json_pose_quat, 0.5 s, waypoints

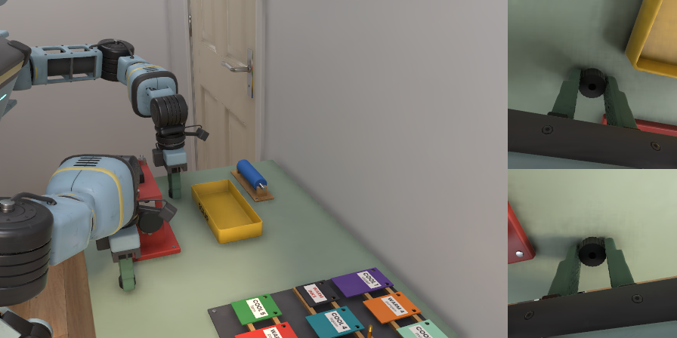R 408 -149 815, 0 0 -100, 26 -97 0, 29. L 480 205 814, 0 0 -100, 26 -97 0, 28. Base. Camera 563 -939 1381, 9 91 -41, 100 -10 0
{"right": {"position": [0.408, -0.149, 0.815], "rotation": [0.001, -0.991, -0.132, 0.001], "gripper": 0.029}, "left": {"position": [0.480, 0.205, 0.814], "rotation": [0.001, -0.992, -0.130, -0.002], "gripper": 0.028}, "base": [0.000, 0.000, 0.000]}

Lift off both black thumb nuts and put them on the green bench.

{"right": {"gripper": 0.042}, "left": {"position": [0.480, 0.205, 0.813], "gripper": 0.042}}
